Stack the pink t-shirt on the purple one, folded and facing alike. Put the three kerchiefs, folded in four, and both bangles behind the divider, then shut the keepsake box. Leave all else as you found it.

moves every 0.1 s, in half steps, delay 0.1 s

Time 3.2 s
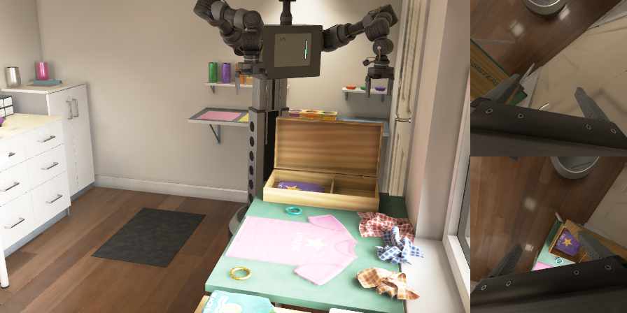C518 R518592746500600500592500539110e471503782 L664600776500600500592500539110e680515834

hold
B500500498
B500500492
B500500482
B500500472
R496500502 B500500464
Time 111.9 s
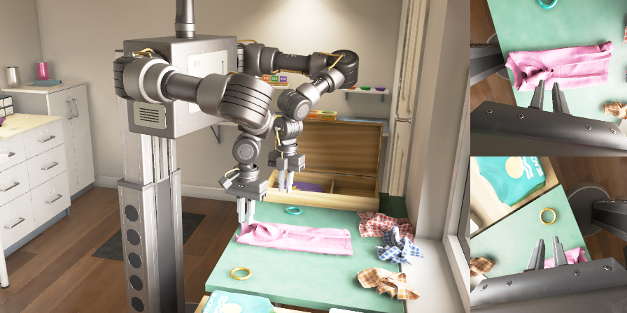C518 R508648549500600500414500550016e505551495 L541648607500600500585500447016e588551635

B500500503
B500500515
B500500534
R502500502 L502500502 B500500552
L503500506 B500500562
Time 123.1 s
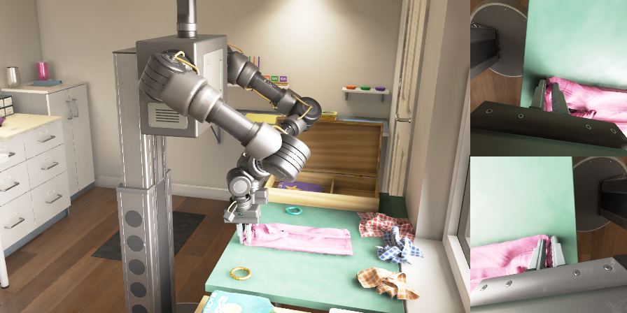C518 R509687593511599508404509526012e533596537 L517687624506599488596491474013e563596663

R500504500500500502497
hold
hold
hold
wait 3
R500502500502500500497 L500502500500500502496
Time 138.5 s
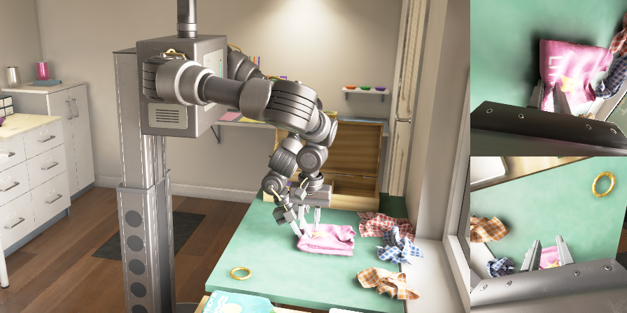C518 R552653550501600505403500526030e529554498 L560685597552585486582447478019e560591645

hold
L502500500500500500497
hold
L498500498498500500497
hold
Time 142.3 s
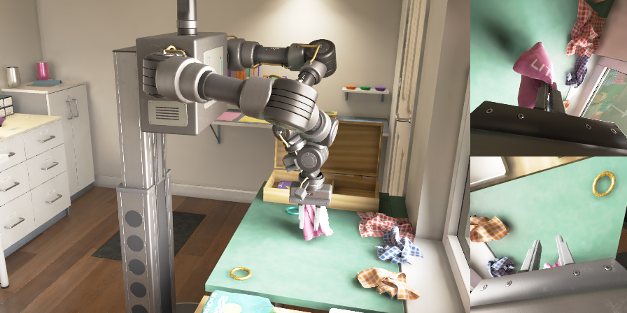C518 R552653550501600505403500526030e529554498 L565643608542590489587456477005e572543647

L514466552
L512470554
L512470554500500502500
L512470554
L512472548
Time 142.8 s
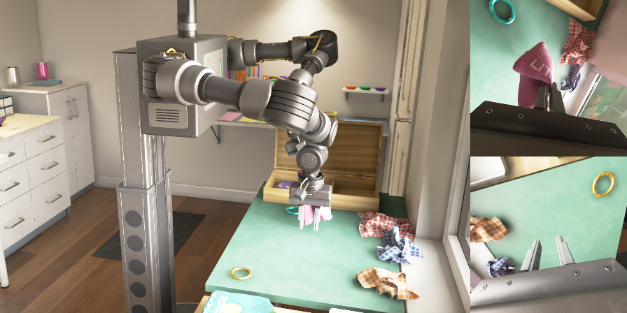C518 R552653550501600505403500526030e529554498 L568635620541590489587457477005e575537659

L509476541502500500500
L505484529
L502490516e500482516
L501496506
L502498502
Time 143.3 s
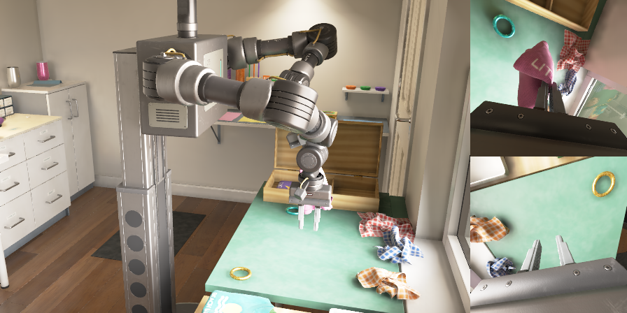C518 R552653550501600505403500526030e529554498 L570631628541590489587457476005e577532669

hold
hold
hold
hold
hold
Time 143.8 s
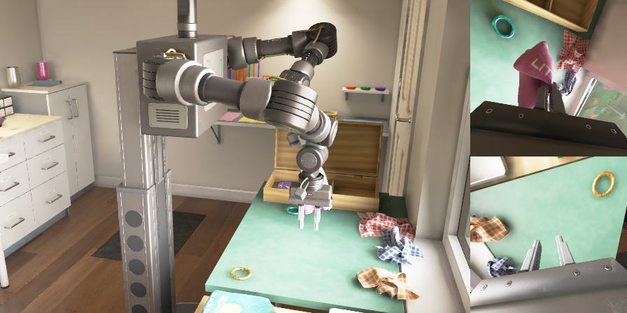C518 R552653550501600505403500526030e529554498 L570631628541590489587457476005e576531669

hold
hold
hold
hold
hold
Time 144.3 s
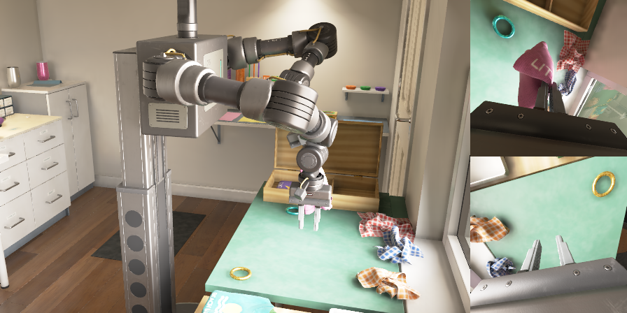C518 R552653550501600505403500526030e529554498 L570631628541590489587457476005e576531669

hold
hold
hold
hold
R500498502 L500498504
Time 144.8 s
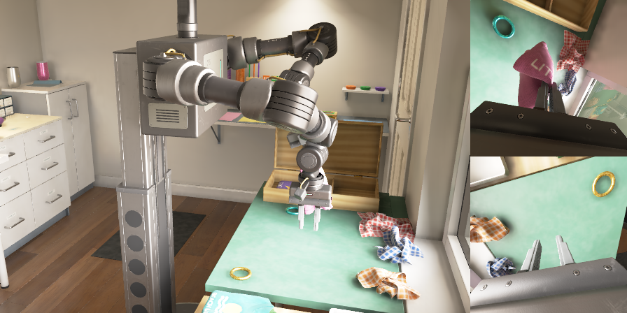C518 R552653550501600505403500526030e529554498 L570631628541590489587457476005e576531669

R499498508502500498500 L501498506
R500494520508500497500 L504494517500500502500
R498490530515500496500 L507490527
R497486540521500494500 L508486537
R496484550525500493500 L509484543
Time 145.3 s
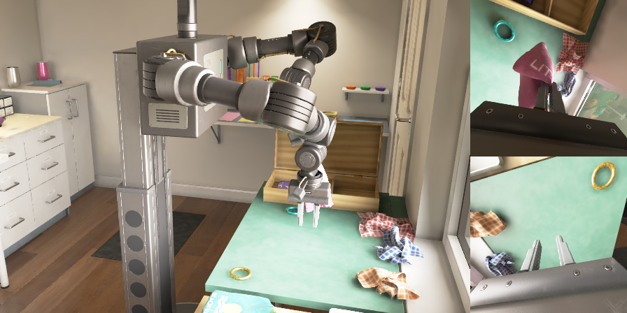C518 R552651554503599512403500526030e528555497 L571629632540591489588458476005e577530674

R496482554525500493500 L511482548
R496482554525500493500 L512482548500500502500
R498482554527500493500 L514482548
R496482554527500493500e480514480 L514484550
R496482550525500493500 L512486550502498502500
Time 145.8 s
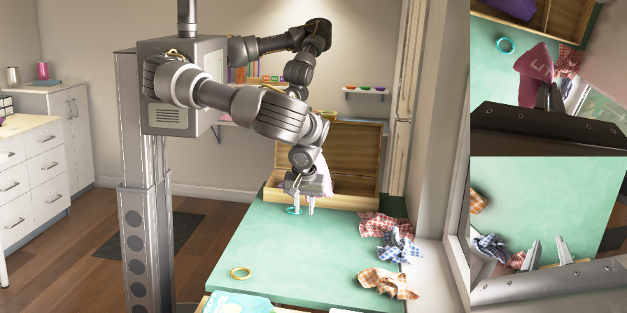C518 R551646569510593536403500526030e523559491 L575625645540591489588459476005e575527695

R497486546523500493500 L511488548
R498492538523500495500 L511494548
R498494532521498496500 L512498550
R496496530519498496500 L512502552e477504576
R497496528517500494500 L512502552500500502500
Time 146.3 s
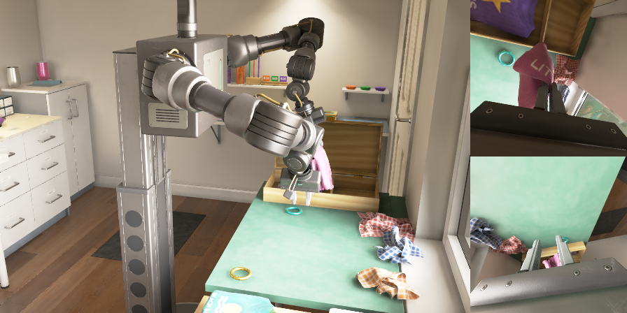C518 R550644579513584552403500525030e519565488 L578623657539592490589460477005e571528713

R497498528517502496500 L512502552
R497496526517500496500 L512502550
R497498526517500496500 L512502550
R497498526517500494500 L512502552502500502500
R497496526517500496500 L512502552
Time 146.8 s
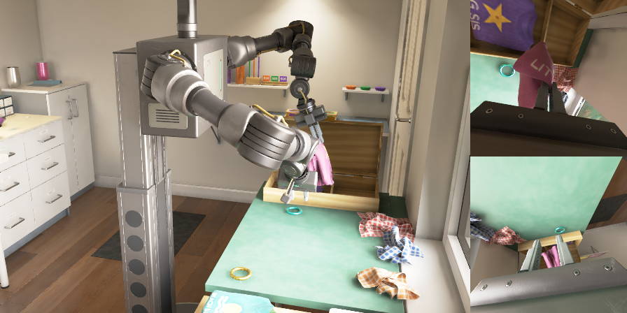C518 R550644585516576563403500526030e516570487 L580624669538592490589461477005e564531728

R497496526517500496500 L512502552
R497496526517500496500 L512502550
R497498526517500496500 L512502550
R497496526517500496500 L510504552500500502500
R497496524515500494500 L510504550e458508545
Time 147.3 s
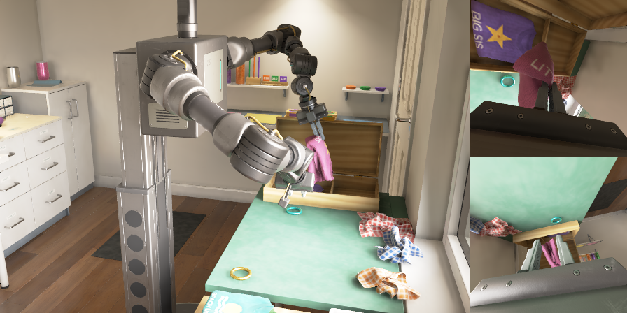C518 R549643592519566573403500525030e512577486 L584625682537592490589462476005e554535743

R497498522513500495500 L509502543
R498498518510500497500 L508500535
R499498512508500499500 L505502523
R497498506504500498500 L503500512
hold
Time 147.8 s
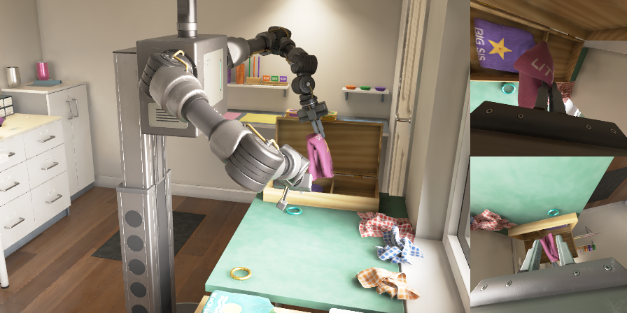C518 R548642596521558579403500525030e509583487 L586625691536593490590462477005e545537753

hold
L500500500
hold
L500500500
hold
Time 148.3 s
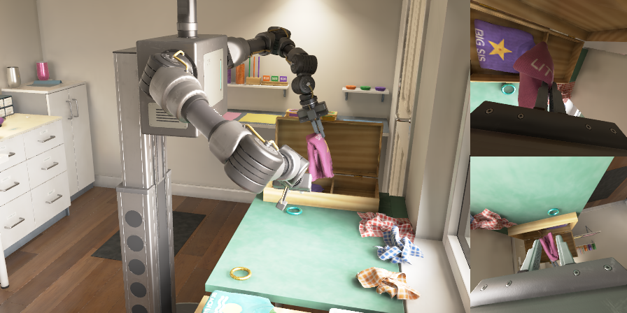C518 R548642596521558579403500525030e509583487 L586625692536593490590462477005e545537753

hold
hold
hold
hold
hold
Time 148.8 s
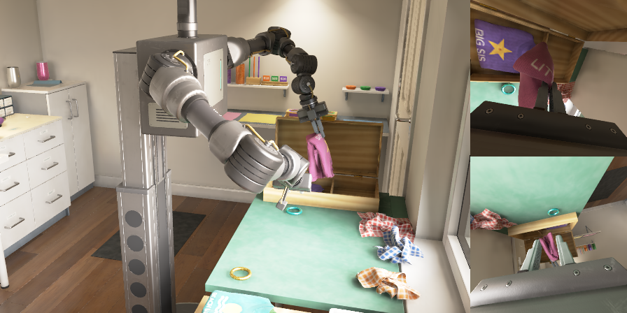C518 R548642596521558579403500525030e509583487 L586625691536593490590462477005e545537753

R500500500
hold
hold
R500500500
hold
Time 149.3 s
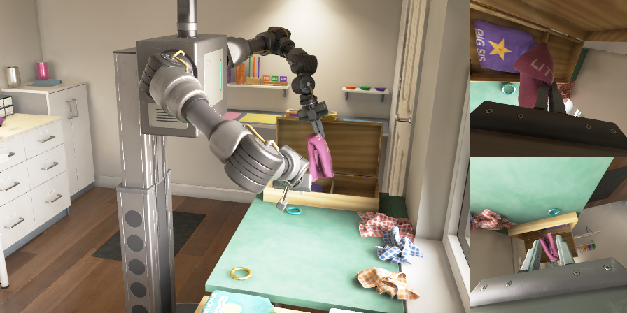C518 R548642596521558579403500525030e509583487 L586625691536593490590462476005e545537753

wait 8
L500500500
L504504500
L508510501
L514516502500500498500
L516522502498500496500
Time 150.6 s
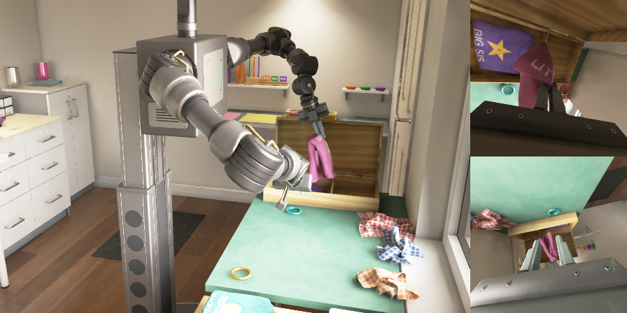C518 R548642596521558579403500525030e509583487 L587627692537593490589462476005e546538752

L516526502499502494500
L510530501497500492500
L502532502497500492500e490536513
L494532503497500492500
L487532505497500492500
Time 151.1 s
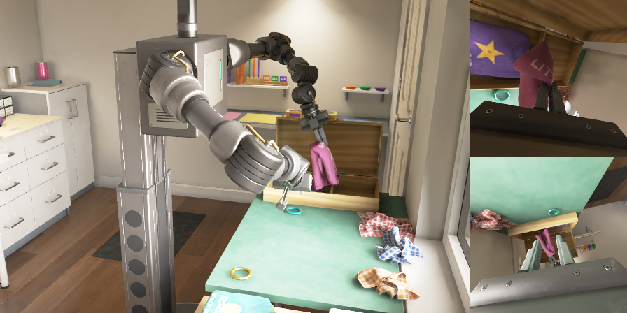C518 R548642596521558579403500525030e509583487 L589635692542590488587456477005e544545754

L477528505499500492500
L467524508499500492500
L458520511497500492500
L454520511497500492500
L454520511499500494500
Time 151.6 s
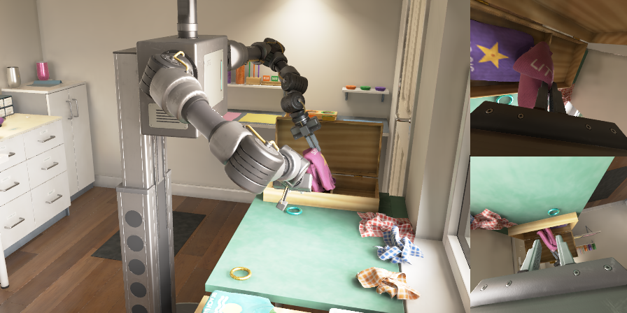C518 R549642596521558579403500525030e509583487 L582641694548587487584450478005e538550758

L456524511499502494500
L458526511
L458528511498500496500
L458528511
L460528511498500496500
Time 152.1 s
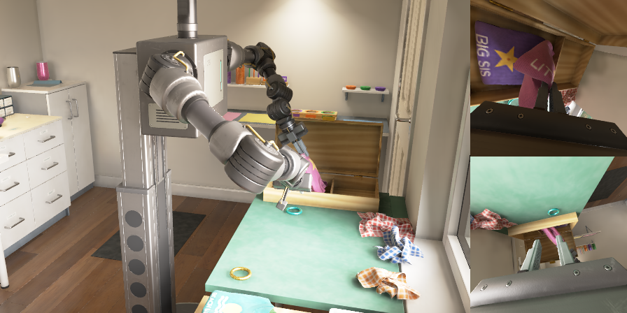C518 R549642596521558579403500525030e509583487 L570648697552584486582446478005e527556765

L467524510
L471520509498500498500
L481512504498500498500
L490506501
hold
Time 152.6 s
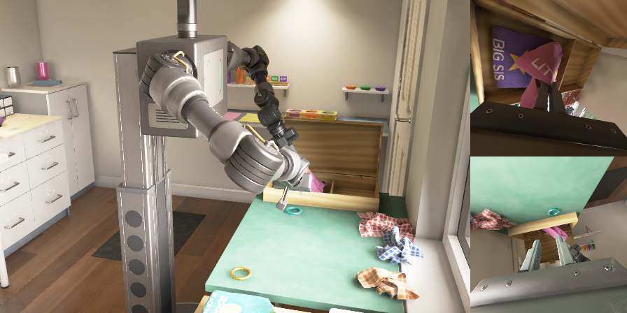C518 R548642596521558579403500525030e509583487 L564652699554583486580445478005e522559767

L500500500
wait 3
L498502500
L496506502
L490514503
L483522504e492520499
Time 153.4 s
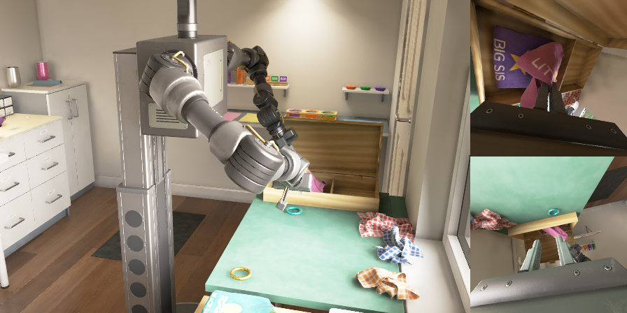C518 R549642596521558579403500525030e509583487 L563653699554583486580445479005e522559767

L479530504
L475534505500500498500
L475534505
L477536507
L481536506
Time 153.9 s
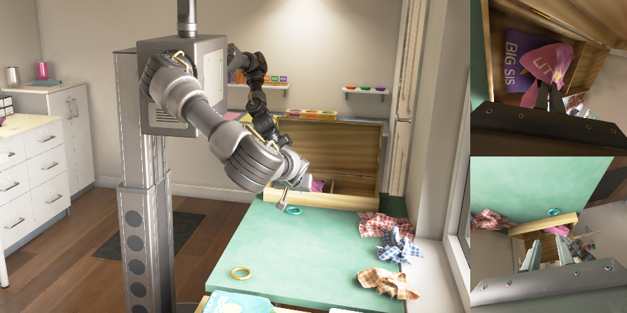C518 R548642596521558579403500525030e509583487 L558661700554583486580444478005e521565766

L485536504
L488534503
L490534503
L490534501e499528492
L490534501
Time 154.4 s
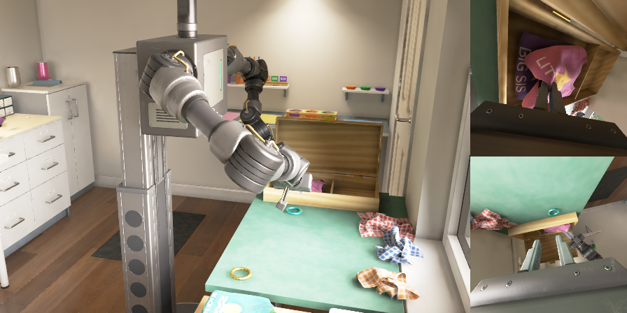C518 R549642596521558579403500525030e509583487 L554670701554583486580444478005e523572764

L492530503
L494526501
L494518501
L496510500
hold
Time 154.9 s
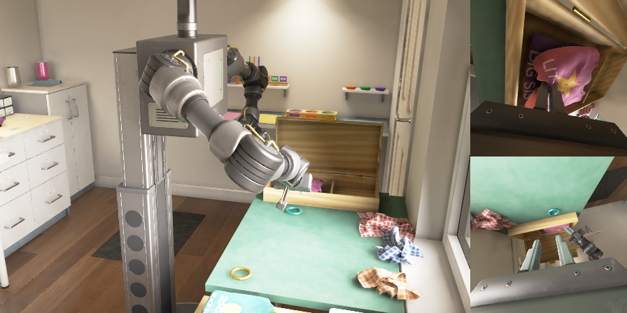C518 R549642596521558579403500525030e509583487 L553677702554583486580444479005e523578762

hold
hold
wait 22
L500500500500500500519
hold
hold
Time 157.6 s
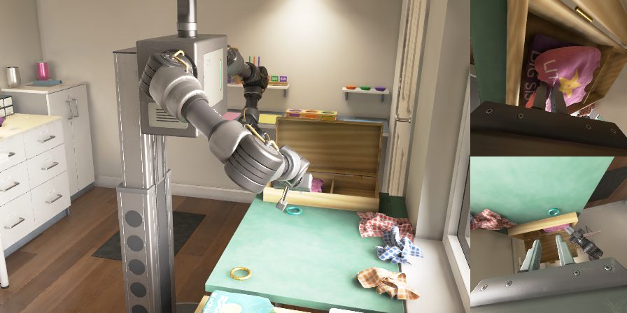C518 R549642596521558579403500525030e509583487 L552677702554583486580444478017e523578762

L502500500
hold
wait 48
L502498500
L502496498
L500492500
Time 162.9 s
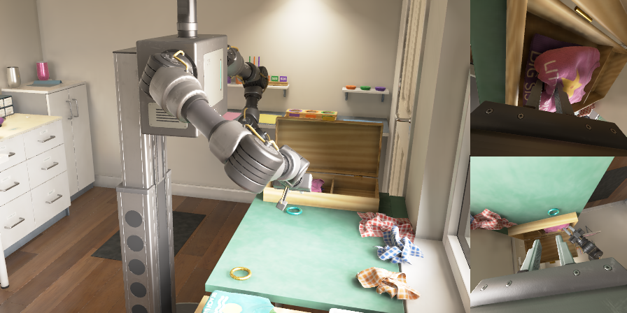C518 R549642596521558579403500525030e509583487 L553677702554583486580444478024e523578762

L494486501
L490480503
L486478502
L483478504
L483476504
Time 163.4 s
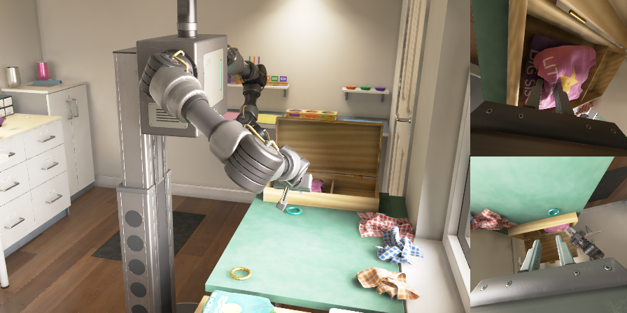C518 R549642596521558579403500525030e509583487 L551673702554583486580444478024e521576763

L488474503500500502500
L492474501502500504500
L499470492503500510500
L506466483502500516500
L513462479504500521500
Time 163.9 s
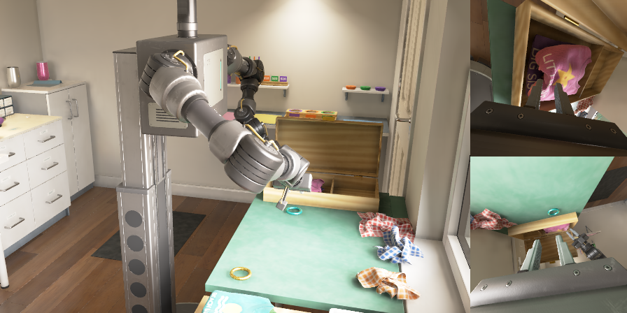C518 R548642596521558579403500525030e509583487 L548667702551585486582447478024e519570766

L513464479506500521500e537456496
L516464482506500521500
L521466478506500521500
L525466477507500523500
L532464470509500525500
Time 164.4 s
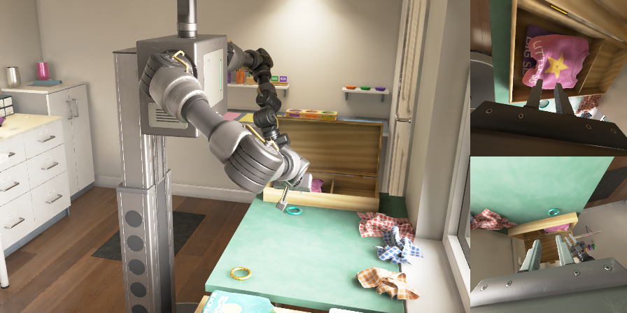C518 R548642596521558579403500525030e509583487 L552658697536593489589462476024e529561763

L538460464511498527500
L539458458511498527500
L539458458509500527500
L537458458509500527500e571450428
L535460462509500527500
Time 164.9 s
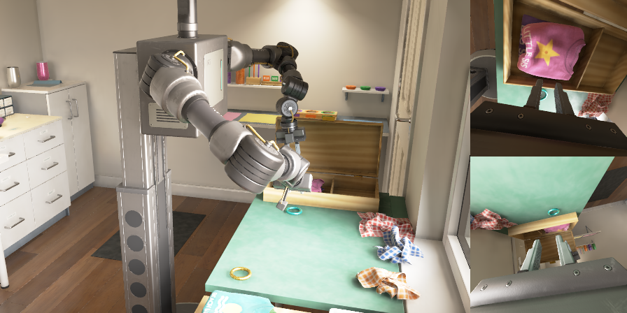C518 R549642596521558579403500525030e509583487 L561648687515599495595484474024e553552746

L526470471506500521500
L514482480503500512500
L505492491
hold
hold
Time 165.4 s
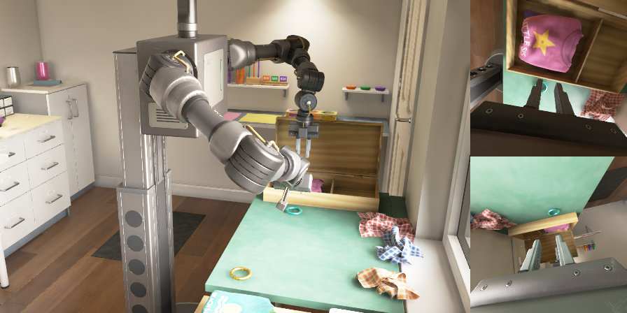C518 R549642596521558579403500525030e509583487 L566641681500600500597500474024e561545735

hold
hold
L498506504500500500514
L495514511
L489528527
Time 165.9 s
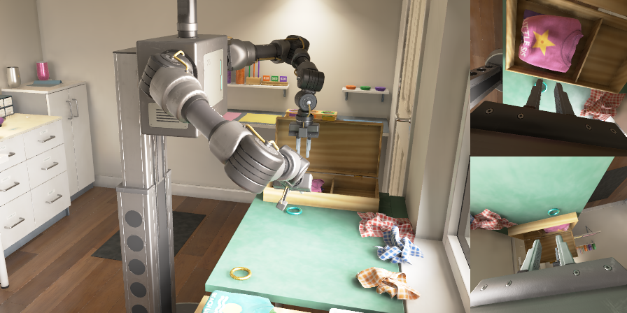C518 R549642596521558579403500525030e509583487 L566642681500600500597500474024e561545735

L483540538
L478548546
L478550548
L478550548502500500500
L478550546
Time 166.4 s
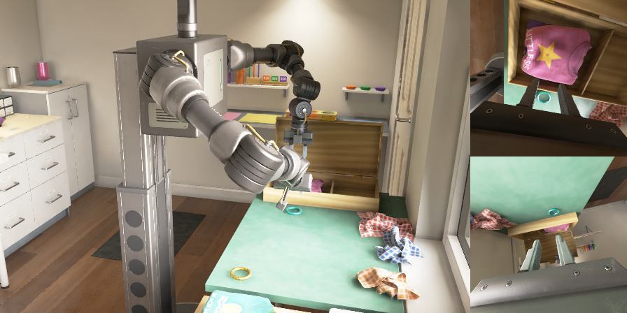C518 R549642596521558579403500525030e509583487 L562652690500600500597500474038e555552743

L481548544
L483546538
L487542527e484516514
L492538513e496514504
L498534504e502514496
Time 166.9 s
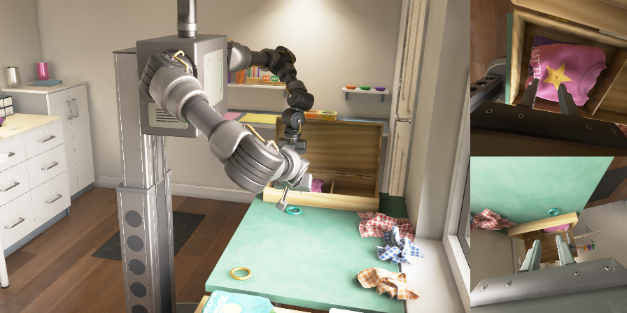C518 R548642596521558579403500525030e509583487 L557664701500600501597501474038e549558749

L500532502
L500532500
L498534502
L498532502
L500530502
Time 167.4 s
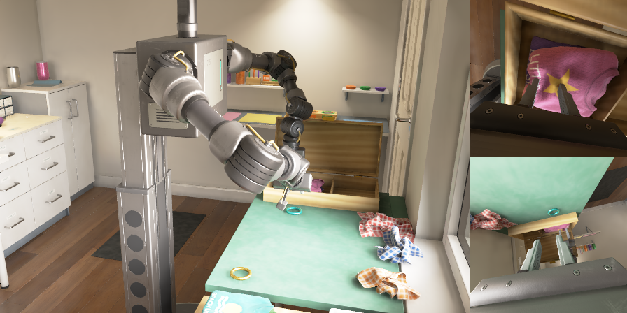C518 R549642596521558579403500525030e509583487 L557673701500600501597500474038e550563747

L500522500
L500512500
hold
hold
hold
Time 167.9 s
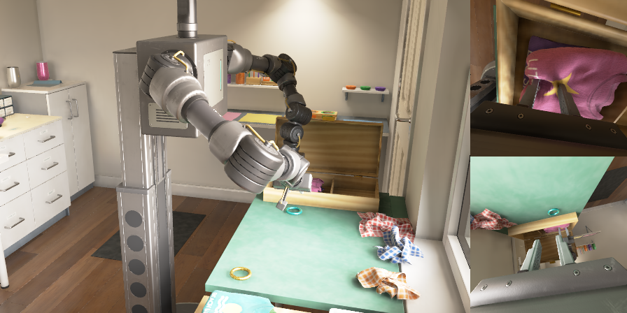C518 R548642596521558579403500525030e509583487 L557677701500600500597500474038e550565747

R500500500500500500540 L500500500500500500532
R500500498498500502500 L500496500
R503500494494502503500 L500484498
R505498493487502505500 L500470498
R505500489483502506500e529466509 L500458496
R506500487481502508500 L501452494
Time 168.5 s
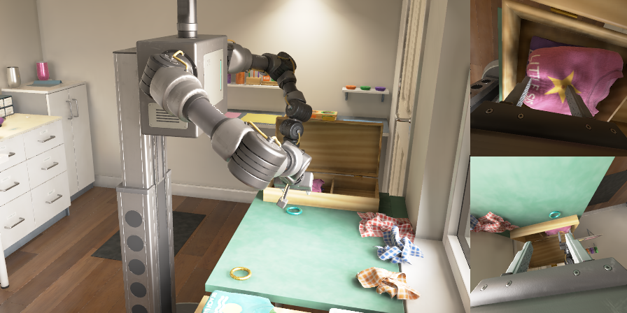C518 R549642595520563575404500526070e511581487 L557673701500600500597500474070e549564747

R506500483479504510500 L501448488
R506498481477504509500 L504448480
R509498479477504509500 L512450463
R511498475475504509500 L518454448e540474464
R511498473475504511500 L521456438e548476451
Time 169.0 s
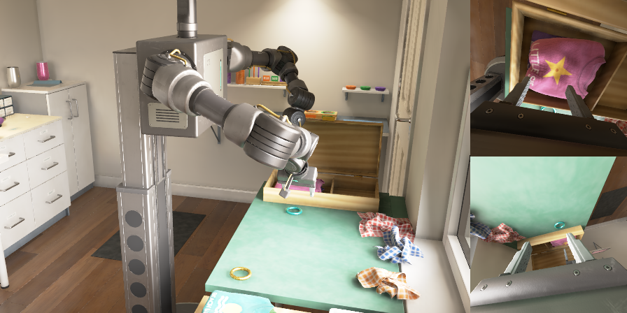C518 R551642590517579559405497530070e521569492 L559659694500600500597500474070e553556745

R511498471477504511500 L524456432e551474444
R511498471477504509500 L524456430500498500500e549472441
R511496471477504509500 L524456430
R511496471477504509500 L524460430500502500500
R511496471477504509500 L527464429
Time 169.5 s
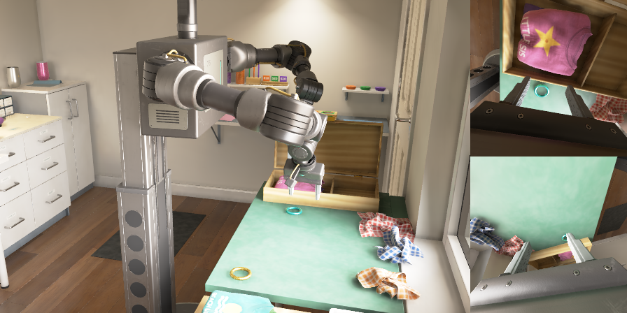C518 R554641583512589543406496534070e527561496 L565649679500600500597500475070e563551733

R513498473479504508500 L529474427500506502500
R515496476481504506500 L533480425500508500500
R513494475481504506500 L533486421500510500500
R513494473481504506500 L533486421498510500500
R513494473481506506500 L533488421498510500500
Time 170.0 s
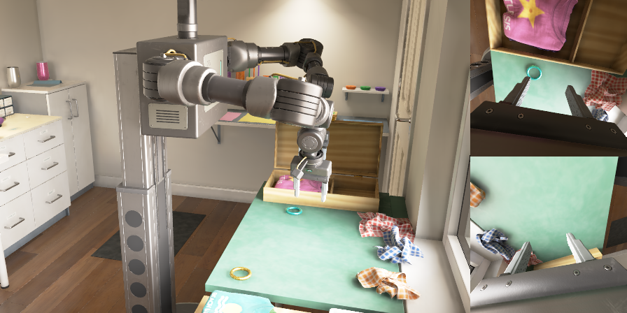C518 R557640576507596527408496538070e533553503 L573643660500600500595500469070e572547715

R513496475483506506500 L535488426500510500500e521486424
R515494476483504506500 L535488424500510500500
R515494474483504506500 L535486424500510500500
R513496473483504504500 L533488423500510500500
R513494475483504504500 L533488425500508498500
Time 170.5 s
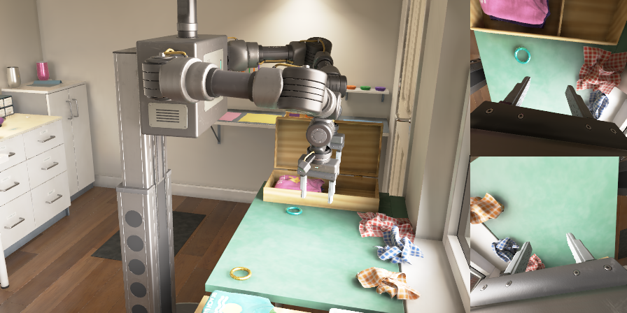C518 R561639570503599512410498543070e537548509 L582640640499600500592501460070e577545696

R511494477483504504500 L528488435498508498500
R508494483487504505500 L522490446498508500500
R507496489492504503500 L516494464
L508498481
R500500498498500500500
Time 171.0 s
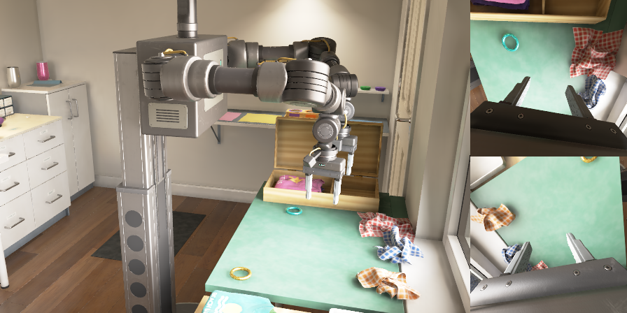C518 R564638565500600501411500546070e539544514 L588638627499600500589501455070e579544681

hold
L500500500
hold
hold
B502500505
B509500519
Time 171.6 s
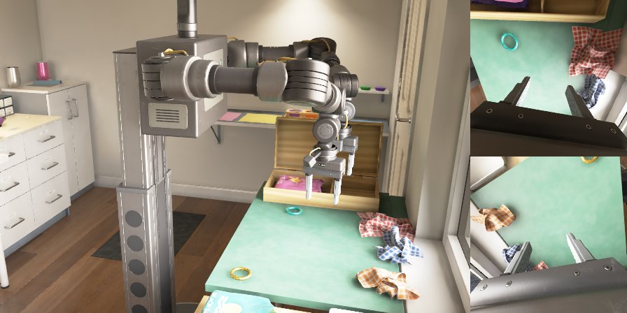C518 R564638565500600501411500546070e540544515 L588638626500600500589500455070e579544681

R502500502 L500500502 B518501538
L505502505500500500500 B525501551
R509504507 B527501554
L504502504 B523501546
L496498500 B515500532
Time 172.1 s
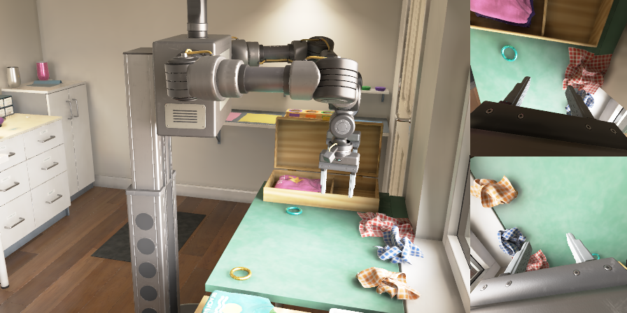C518 R580638579500600501406500534070e562544526 L596638643500600500594500467070e579544695

hold
R489494493 L491494493
hold
R500500498500500500500
hold
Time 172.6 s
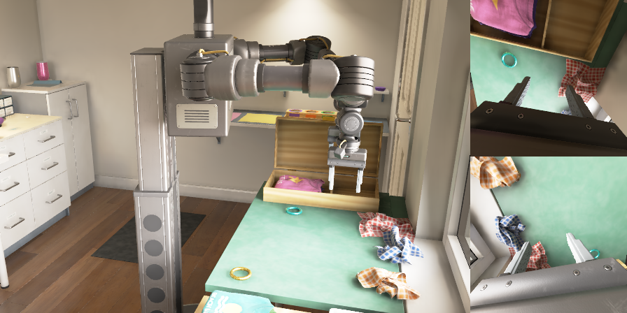C518 R584637584500600501404500528070e570544531 L597638649500600500596500472070e578544701

hold
hold
R496498498
hold
hold
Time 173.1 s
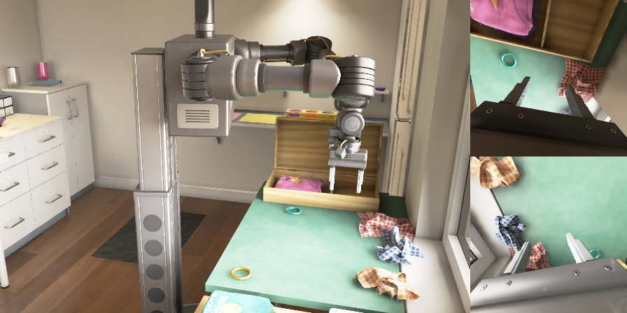C518 R585638585500600500404500528070e571544531 L597638649500600500596500472070e578544701

hold
R500508502e500508500 L500508502e500508500
R498522500e500522500 L498522500e500522500
R498540500e500538500 L498540500e500538500
R502550498e500550500 L500550498e500550498
